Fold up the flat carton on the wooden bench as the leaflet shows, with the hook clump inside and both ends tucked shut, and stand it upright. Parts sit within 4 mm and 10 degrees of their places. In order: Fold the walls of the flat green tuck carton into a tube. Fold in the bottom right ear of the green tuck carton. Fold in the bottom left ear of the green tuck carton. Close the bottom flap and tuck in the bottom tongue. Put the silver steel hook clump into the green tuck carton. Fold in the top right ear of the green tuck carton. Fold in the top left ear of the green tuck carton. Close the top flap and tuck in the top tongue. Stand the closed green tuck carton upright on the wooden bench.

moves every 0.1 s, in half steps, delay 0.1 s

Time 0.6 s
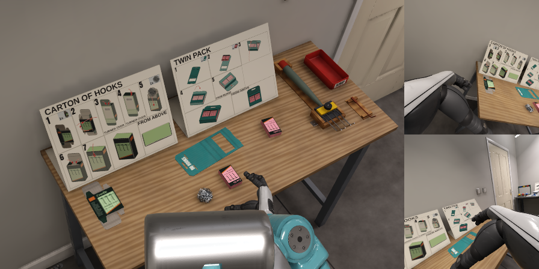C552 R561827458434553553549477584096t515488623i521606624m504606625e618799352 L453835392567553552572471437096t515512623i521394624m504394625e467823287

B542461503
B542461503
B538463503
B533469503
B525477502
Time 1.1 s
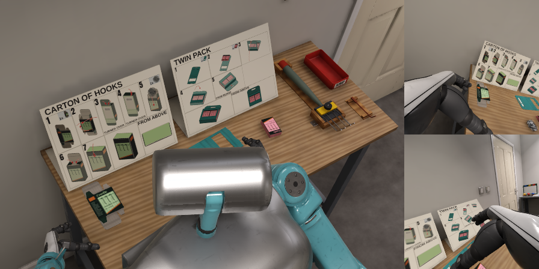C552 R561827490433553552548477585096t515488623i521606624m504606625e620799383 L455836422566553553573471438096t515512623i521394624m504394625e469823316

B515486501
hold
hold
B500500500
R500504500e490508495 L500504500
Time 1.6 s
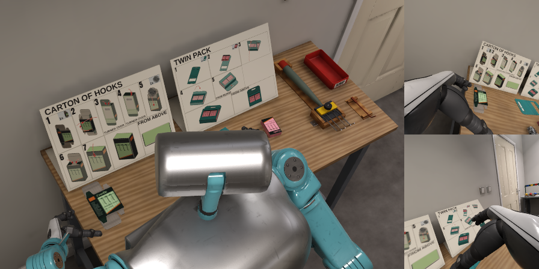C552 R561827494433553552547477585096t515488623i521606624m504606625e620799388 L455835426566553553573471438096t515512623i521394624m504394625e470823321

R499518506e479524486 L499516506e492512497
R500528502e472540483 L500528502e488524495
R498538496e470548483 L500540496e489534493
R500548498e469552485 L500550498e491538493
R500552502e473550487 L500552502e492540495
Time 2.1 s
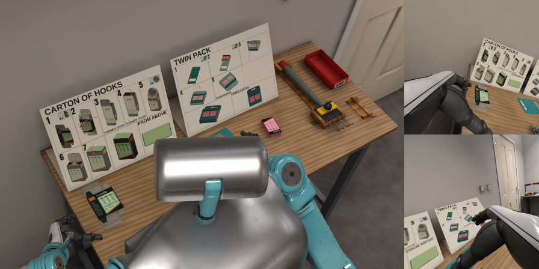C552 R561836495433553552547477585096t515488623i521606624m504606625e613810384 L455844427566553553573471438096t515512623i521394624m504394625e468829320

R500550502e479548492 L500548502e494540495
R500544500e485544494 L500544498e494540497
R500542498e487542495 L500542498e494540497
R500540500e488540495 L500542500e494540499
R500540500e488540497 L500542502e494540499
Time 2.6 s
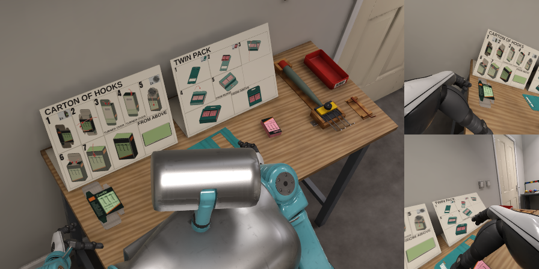C552 R561848495433553552547477585096t515488623i521606624m504606625e609822383 L455857427566553553573471438096t515512623i521394624m504394625e466840319

R500544500e488540497 L500544500e494540497
R500544500e486542497 L500544500e494540497
R500542500e488540497 L500542500e494540497
R500540500e488540497 L500540500e492538497
R500540500e488538497 L500540500e492538497
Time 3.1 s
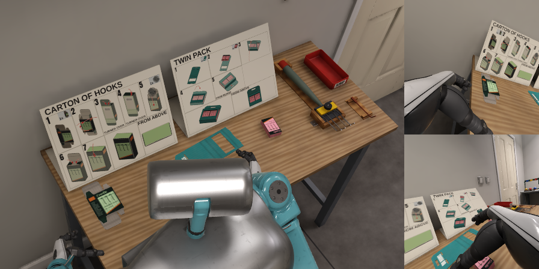C552 R561860495433553552548477585096t515488623i521606624m504606625e606832381 L455868427566553553573471438096t515512623i521394624m504394625e465851319

R500536500e488538497 L500536500e492538497
R500526500e490532497 L500524500e490534499
Re492518497 L500510500e490518499
hold
hold
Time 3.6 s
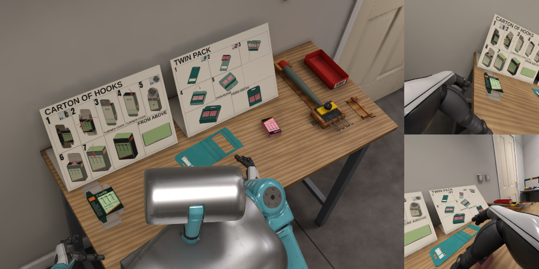C552 R561865495433553552547477585096t515488623i521606624m504606625e603839381 L455873427566553553573471438096t515512623i521394624m504394625e463857318

hold
hold
R480502496505486492500t500501501i500499501m500498500 L502500504503510510500t500499500i500501500m500502500
R459502492511474487500t500505501i500495501m500495500 L505498511506520521500t500493501i500507501m500507500
R452502493514470483500t500504501i500495501 L507496513507524525500t500489501i500512501m500512500
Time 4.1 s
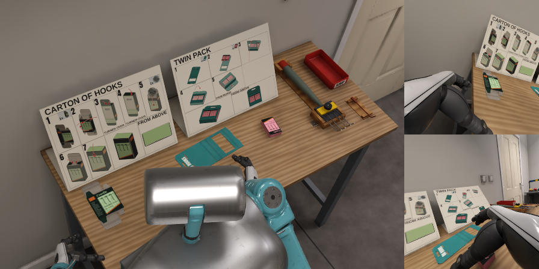C552 R557865494431554548538471588096t515490623i521603625m504604625e607838383 L455873428566557549570478432096t515510624i521397625m504396625e460857319

R452502493514468483500t500505501i500495501m500495500 L507494513507524525500t500485501i500514501m500512500
R451502491514468483500t500505501m500499500 L507494513507522525500t500487500i500512500m500512500
R451500491514468485500t500512502i500493501m500497500 L507496513507522527500t500488500i500511500m500512500
R451500491514468485500t500502500i500499500m500499500 L507496513507524527500t500487500i500511500m500512500
R453500491514468483500t500508501i500495501m500496500 L507496513507524525500t500487500i500512500m500512500
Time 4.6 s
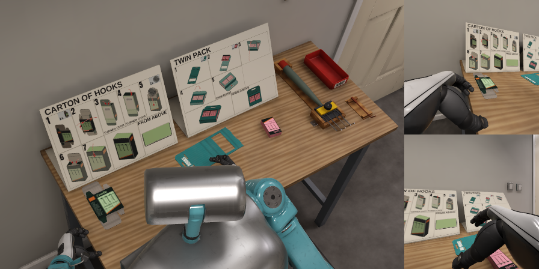C552 R543865491427559534506456589082t515500625i521596626m504599625e618837395 L457872431560570540556499417059t515490624i521417626m504416625e452855321

R453502491512468483500t500495499i500503499m500499500 L507494511505524525500t500489500i500512500m500512500
R451500493512468483500 L507496511505524525500t500490500i500512500m500512500
R451500493514468483500 L507496513507522525500t500491500m500512500
R451500491514468485500 L507496513507522525500t500492500i500506500m500505500
R451500491514468485500 L507494511507524525500t500497500i500504500m500504500
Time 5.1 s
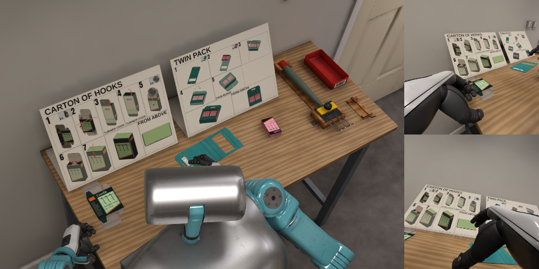C552 R530866488429567521473447580088t515496625i521598625m504598625e626837414 L458872434550581532536515408027t515475625i521432626m504433625e444854325

R451500491514468483500 L509496511507524525500t500501500i500502500m500501500
R449500490514468483500 L509496511507524525500t500495499i500505499m500504499
R449500490514468483500 L507496511507524525500t500498500i500501500m500501500
R449500490512468483500 L507496511507524525500t500495499i500503499m500502499
R449500490512468485500 L509496511505522525500t500501500i500498500m500499500
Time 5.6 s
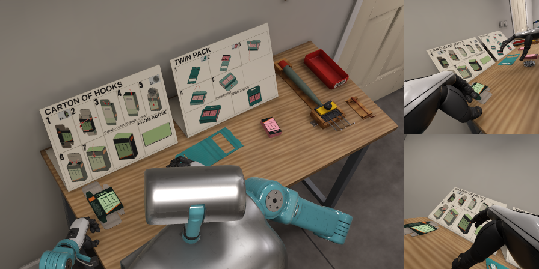C552 R517866485435576510444444561088t515495624i521598625m504598625e628834440 L460871437536589528509527404020t515471624i521436625m504435625e438851330

R451500491514468485500 L509496511505522525500t500501500
R451498491514468483500 L509496511507524525500
R449498490514468483500 L507496511507524525500
R449500490514468483500 L507496511507524525500
R449500490512468485500 L509496509507524525500
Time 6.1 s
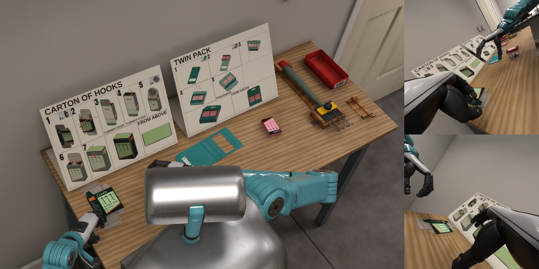C552 R503867482446584503421448533088t515495624i521598625m504598625e619827468 L462870440520594528481532407022t515472624i521435625m504435625e432849336

R449498490512470485500 L509496509507524525500
R449498488514470483500 L509498511507522525500
R449500488514468483500 L509498511505522525500
R449500488512466483500 L507498509505524525500
R447500488512466485500 L507498509507524525500
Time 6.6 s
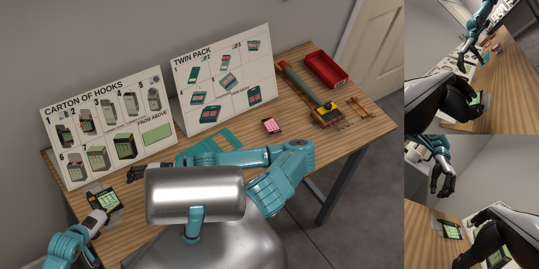C552 R490868479459591500409459503088t515495624i521598625m504598625e603820486 L463869443504595531454529416022t515472624i521435625m504435625e428847342

R447504488514468485500 L509502509508524523500
R447508486514468483500 L509506509507524525500
R447512488514468483500 L509512509507524525500
R447516488514468483500 L507516511507522525500
R449520486514468483500 L507518509505522525500
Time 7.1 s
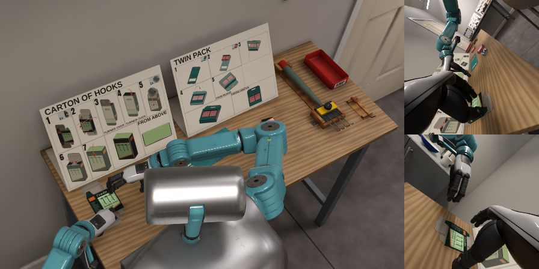C552 R477871476473596502408475470088t515495624i521598625m504598625e581817496 L465872445489592538431521430022t515472624i521435625m504435625e426845346

R449520486514468485500 L509518509505524525500
R447520488514470485500 L509518509507524525500
R451518489514472485500 L507516509508522523500
R471510491509482491500 L504510504504514515500
R490504497
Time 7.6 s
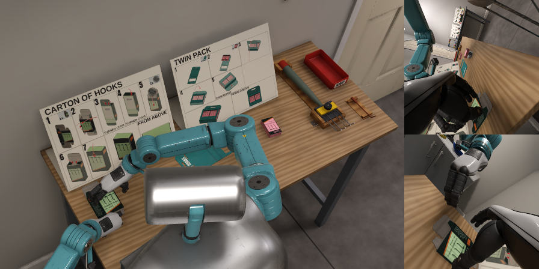C552 R465876473484598507416491446088t515495624i521598625m504598625e560816497 L466876448479586546416509446022t515472624i521435625m504435625e425844350

hold
hold
R493522507493500489500
R487544511488500479500
R487550509490500479500
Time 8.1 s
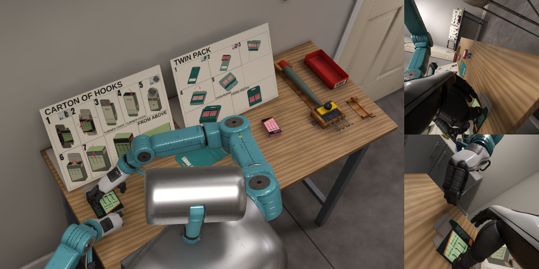C552 R464880474492600503416495446088t515495624i521598625m504598625e556817495 L466876448479586546416509446022t515472624i521435625m504435625e425844350

R491544507494502485500
R496534504495502491500
R498528502498500496500
R500516500
hold
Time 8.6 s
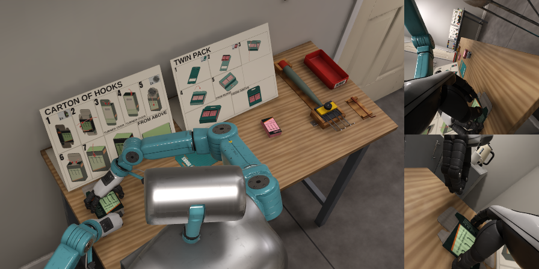C552 R463888475499600499416499446088t515495624i521598625m504598625e550821493 L466875448479586546416509446022t515472624i521435625m504435625e425844350

R502506502
hold
Rt500502500i500496500m500497501 L500504502
R502504502t500508500i500491500m500491500 L503514510
R502502502t500512500i500487500m500487500 L506522521
Rt500499500i500499500 L507526527
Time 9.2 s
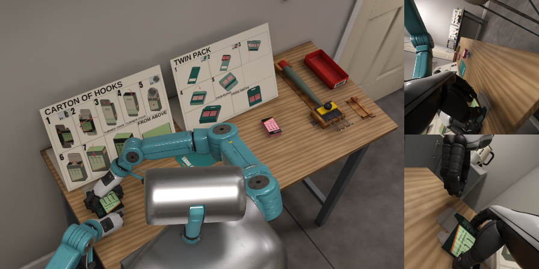C552 R463888475499600499416499446078t515499624i521591625m505593625e550821493 L467878450479586546416509446022t515472624i521435625m504435625e426845352

Ri500503500 L505528527
Rt500507500i500497500m500498500 L506528523
Rt500511501i500493500 L506526521498500500500
L504524517
L503522512
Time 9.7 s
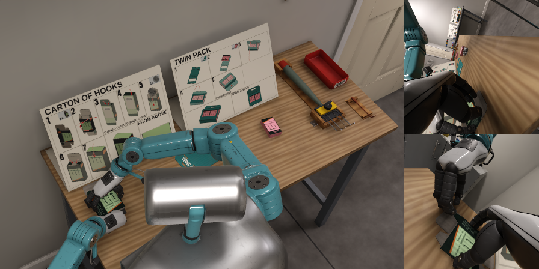C552 R463888476500600500416499446074t515500624i521588625m505591625e550821493 L468885456479587545416508446022t515472624i521435625m504435625e430848357

L500520504
R500504500500500498500 L500518500
R498502498503500492500 L500512500
R494498495507500489500
R494496495510500485500
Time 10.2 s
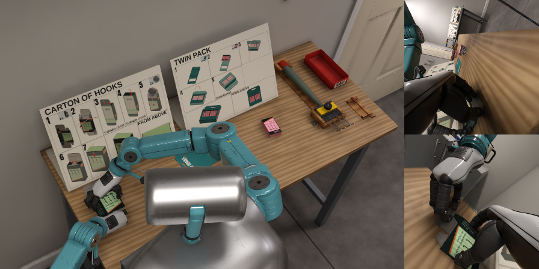C552 R462888475504600502416505447067t515506625i521586625m504590625e548819493 L469888457479586546416509446022t515472624i521435625m504435625e430848357

R494496497512500483500t500502500m500500501
R492496497512500483500t500503499i500496500m500497500 Lt500499500i501499501
R492496497510500483500
R492496495510500485500t500502500 Lt501499500i501498501
R492496495507500487500
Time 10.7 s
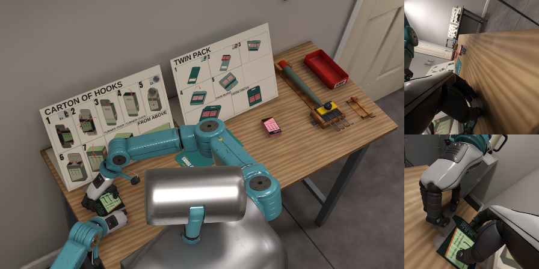C552 R461886474519598512418522448060t515510625i521583625m504587625e539815491 L469888457480586546416509446022t515473624i521436625m504435625e430848357

R494498497505500490500i500499500 Lt501498500
hold
Rt500506499i500495500m500495500 Li501497501
Rt500507499i500494500 L500500502500500500500
Rt500507499i500494500m500495500 Lt501498500
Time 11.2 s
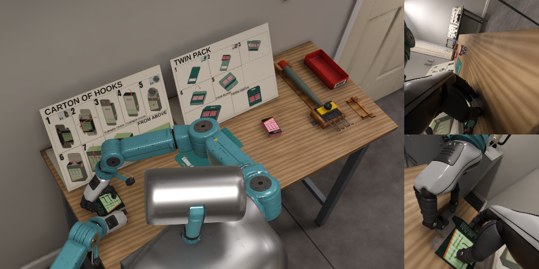C552 R461886474523596514419527449052t516514624i521579625m504583625e536814490 L469888457480586546416509446022t515472624i521435626m504435625e430848357

Rt500509499i500493499m500494500 Lt500499500
Rt500509499i500494499m500493500 Lt500501500
Rt500508499 Li500499500
Rt500491501i500508501m500503501
R502494500498500502500t499483501i500514501m500510500 L500496500
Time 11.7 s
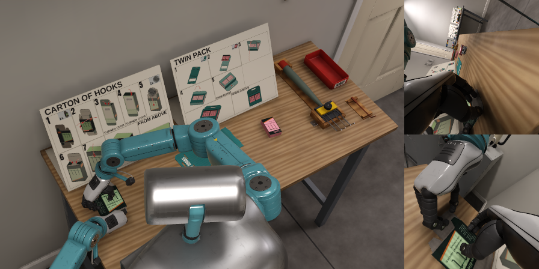C552 R461886474523596514419527448037t516523624i521573625m504576625e536814490 L469887457480586546416509446023t515472624i522433626m504435625e430848357

R504488502498500504500t500478501i500519501m500516500 L500492500i499500500
R504490504497502506500t500480500i500518500m500517500 L502490502500502500500i499501500
R506496505495502508500t500484500i500516500m500516500 L502492502
R508500505495502510500m500510500 L502494502500504502500
R508502505495502510500 L504494504500506502500
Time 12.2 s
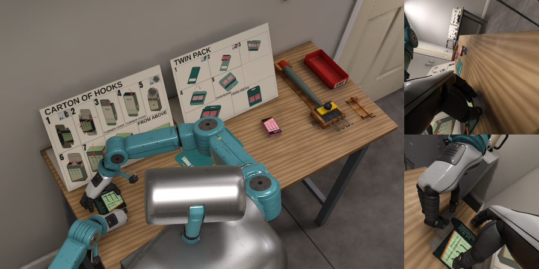C552 R462884475517598510417520449091t515494625i521601626m504600625e541814492 L469886457480586547415509448023t515472624i521434626m504435625e430847358

R506502505495502508500t500499500 L503496506
R506502505495500508500 L502498504500504500500
R508502503495500510500 L502498502
R508502505495502510500
R508502505493502509500
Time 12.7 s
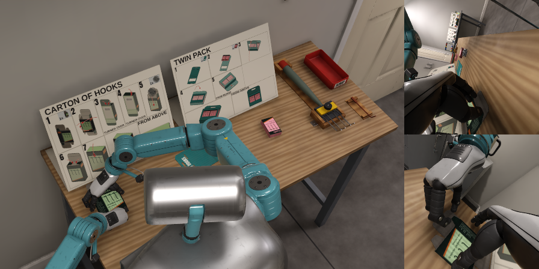C552 R463884476509599506415511449093t515493625i521601626m504601625e547816493 L470885458481586547414508450023t515472624i521434626m504435625e429847360

R506502505493502509500 L500500500
R506502505495502510500
R508502505495502508500
R508502505495502508500
R506502505495500508500
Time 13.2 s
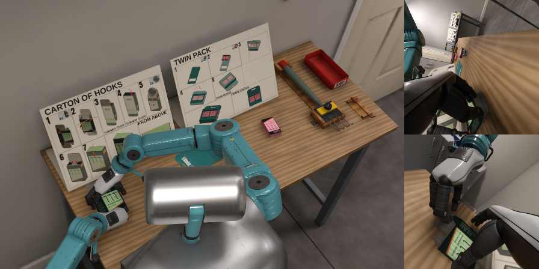C552 R465885477501600500413501450093t515493625i521601626m504601625e553819494 L470885458481586547414508450023t515472624i521434626m504435625e429847360

R504510502497500506500
R502518500
R500520500
R500518500
R500512500
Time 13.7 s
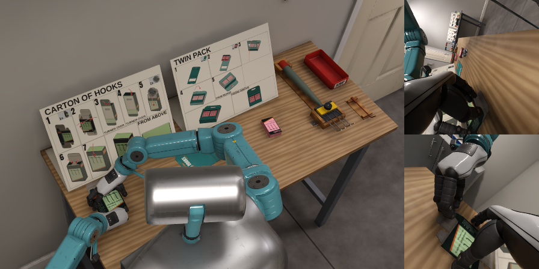C552 R465888477499600499413498450093t515493625i521601626m505601625e554821493 L470885458481586547414508450023t515472624i521434626m504435625e429847360

hold
hold
R502504500t500502500i500498500m499496500
R502502500t500508500i500492500m499491500
Rt500511500i500489500m500488500 L500506500
Rt500511500i500490499m500487500 L500510500
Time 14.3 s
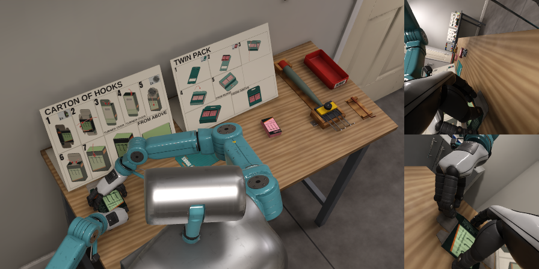C552 R465888477499600499413498450082t515497624i521594626m504594625e554821493 L470885458481586547414508450023t515472624i521434626m504435625e429847360

Rt500499500i500503499m500488500 L500512500
Ri500506500m500492501 L500514500
R502504500498500500500t500508501i500497500m500498500 L500514500
Rt500512501 L500512500
Ri500492500 Li501500500
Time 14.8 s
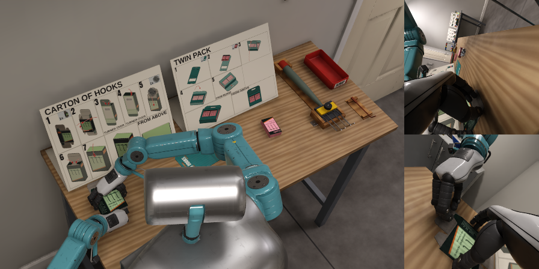C552 R465888477498600499413498450077t515498624i521590625m504590625e554821493 L470888458481586548414509450022t515472624i520435625m504435625e430847359

Rt501508501m500497500 L498510500
Rm500495500
Lt500499500
hold
R498504498503500494500
R496500498507498489500 Li501499500
R496500498508498485500t501509501m500498500
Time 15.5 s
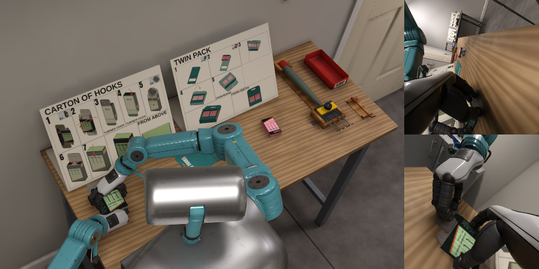C552 R465888477501600500413501450073t515501625i521587625m504590625e552820493 L470888458482586548414509450022t515472624i521435625m504435625e430847359

R498498498507500487500t500507500i500499500 Lt500499500
R500500500505502490500t500503500i500500501
Rm501499500
Rt500501500i500499500
Rt500502500
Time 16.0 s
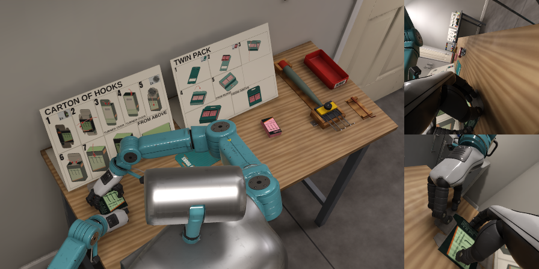C552 R465887477508600505414509450064t515509625i521587626m504589625e549819493 L470888458482586548414509450022t515472624i521435625m504435625e430847359

Rt500503500i500498500m500498500
Rt500504500i500497500
R500500500500500500500t500504500m500497500 L500500500500500500500
Rt500504500i500496500
Rt500504500i500496500
Rt500512498i500489499m500491499
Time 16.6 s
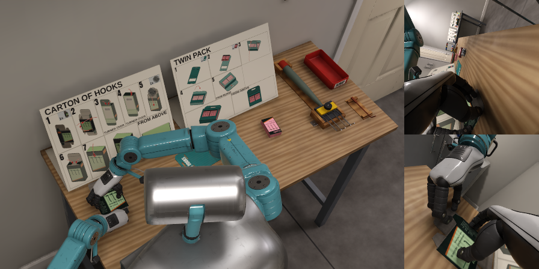C552 R464887477508600505414509450056t516514625i521584626m504587625e549819493 L470888458482586548414509450022t515471624i522434625m504435625e430847359

hold
Rt500507498 Li499500501
Rt499492500i501503500m500499501
Ri501506501
hold
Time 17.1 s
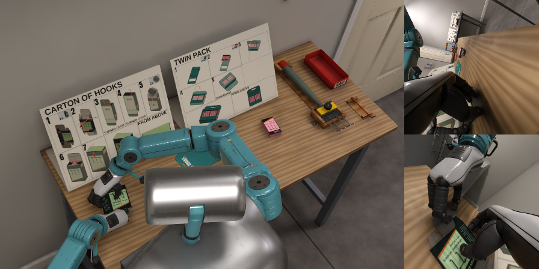C552 R465887477508600505414509450046t515518624i521578625m504579625e549819493 L470888458482586548414509450022t515471624i521434626m504435625e430847359

Ri500502500 Li500501499
R500498502t501495501i500504500m500504500 L500498502
R502492502500502502500t501490501i500509500m500510500 L500494502500502500500
R504490502500504502500t500485500i500514500m500515500 L502490502500506500500
R508494503498506502500t500483500i500517500m500517500 L502494500500508500500
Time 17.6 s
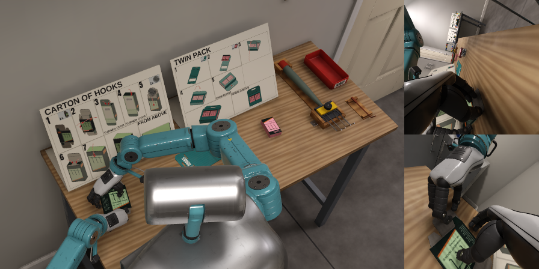C552 R465886477507600504413508452067t515506625i522588626m504588626e550818494 L470886458483586548413509452021t515471624i521435625m504435625e429847360

R508498503498508504500t500486500i500513500m500513500 L500496502500508500500
R508500503498508504500 L500498502498510500500
R508500503498508504500 L502500502498510500500
R508500503498508504500 L502500502500508500500
R510502505500508504500 L502500502500508500500
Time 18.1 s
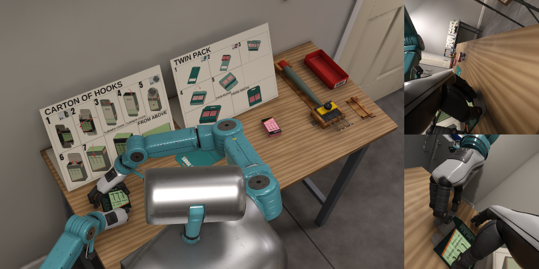C552 R467885478504600502409505458094t515492624i522601626m504601626e555818495 L470886459486586549409509459021t515471624i521435625m504435625e427844362

R510502503499506506500 L502498502500510500500
R508502503498506504500 L502498502500510502500
R508500505498508504500 L502500500498510502500
R508500503498508504500 L500502500498508500500
R510502503498508504500 L500508500
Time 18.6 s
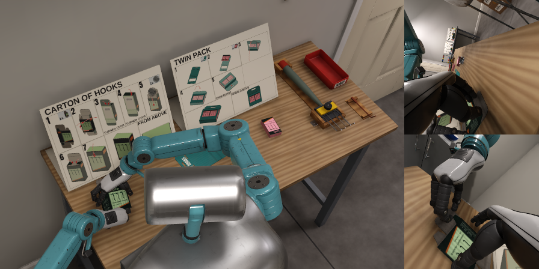C552 R469886479500600500407500464094t515492624i522601626m504601626e560819495 L471886459490586549406508467021t515471624i521435625m504435625e425842364

R506504503498506504500 L500514500
R502508500 L502516500
R502514500 L500512500
R500516500 L500508500t501501500i500499500
R500512502
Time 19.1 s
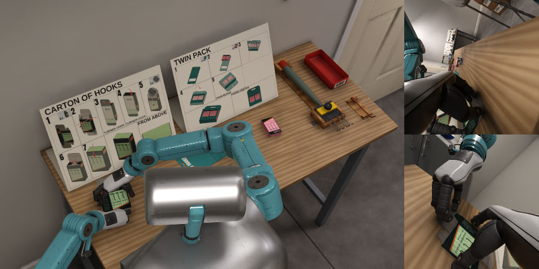C552 R470888479499600499406498467094t515492624i522601626m504601626e561821495 L471888459490586550406508467021t514471624i521435625m504435625e426843364

L500508500t502501500
Rt500501500i499502499
Rt500505501i499499500m500498500 Li501499500
Rt500507502i500498501 Li501498501
Ri500499500m500497500 Lt503501500
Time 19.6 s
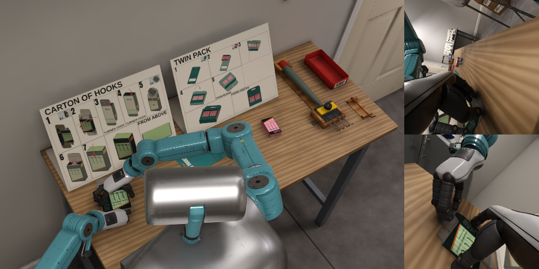C552 R470888479498600499406498467090t515494625i521599626m504601625e561821495 L471888459490586550406508467022t514472624i521435625m504435625e426843364

R498502500500502500500t500506501
Lt503501501i501498501
hold
R498502500500500500500t500505500i500499500m500498500 Lt503500501i501497501
hold
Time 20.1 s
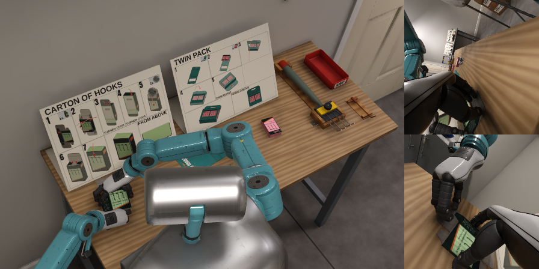C552 R470888479499600500405499468086t515498625i521598626m504598625e561821495 L471888460490586550406508468021t515472625i521436625m504435625e426843364

Ri500498500
Rt500505500m500498500
Ri500498500 Li500497500
Rt500506500i500498500m500497500
Ri500497500 Lt503501500i500496500
Rt500506501m500497500 Li500497501
Rt500507501i500497500m500497500
R500504500i500497500m500497500 Li500499501
hold
R500504500 Lt504501500
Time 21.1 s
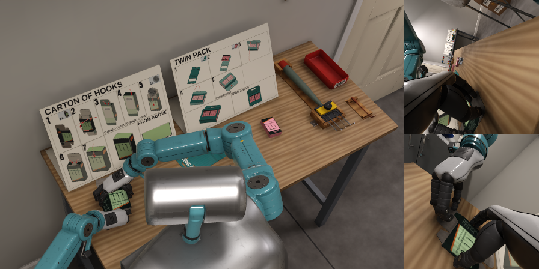C552 R470888479498600500405498468078t515500625i521594626m504594625e561821495 L471888459491586550406508468022t515472624i521434626m504435625e426843364

hold
R500504500500500498500m500498500
R498504500503500494500
R494502497503500490500
R494500497503500486500i500498500
R494500499503500486500t500504500m500498501
R498502500503500490500t500503499i500498500m500498500
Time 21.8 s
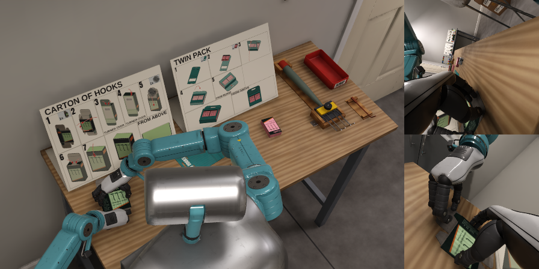C552 R469887479505600502406506468072t515506625i521592626m504592625e556819495 L471888459491586550406508468023t515472624i521434626m504435625e426843364

Rt500503499m500498500 Li501499500
Rt500495499i500500499m500500501 Lt504501501
Ri500501500m500500501
hold
hold
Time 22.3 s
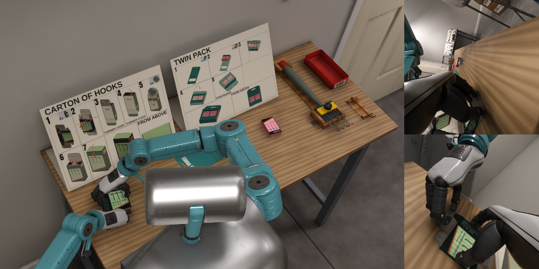C552 R469887479507600503406508468073t515503624i521592625m504592625e556819495 L471887460490586550406508468022t515472624i522434626m504435625e426843364

hold
R500500502500500500500 L500500502500500500500
hold
Li499501500
Lt501501500
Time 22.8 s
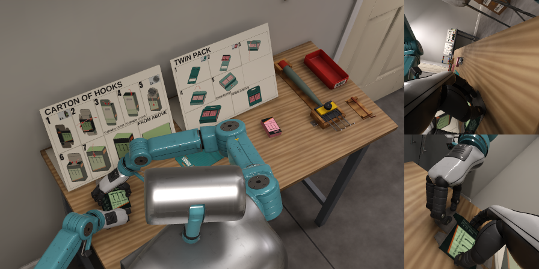C552 R469887479507600503406508468075t515502624i521592626m504592626e556819495 L471887460490586550406508467022t517472625i521434626m504435625e426843365

R500502500
hold
R502504500498500504500 L500504498
R506508501497500510500m499500500 L500506500t500501500
R508510501495500512500 L500506500
R508510501495500510500 L500506500
hold
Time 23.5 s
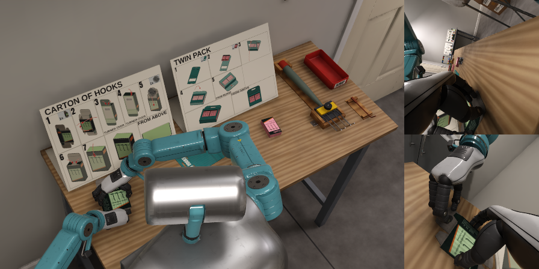C552 R469888479500600500405500468075t515502624i521592626m503593625e560821494 L471887460490586550406508467022t515472624i521435626m504435625e426843364

Rm501499500
R502506500500500500500 L498506502
Lt501500501
Rm501498500
Rt500504501i500498500m501500500 Li501500500
Rt500509500i500493500
Rt500512500i500489500 Lt502501500
R500506500i500495500
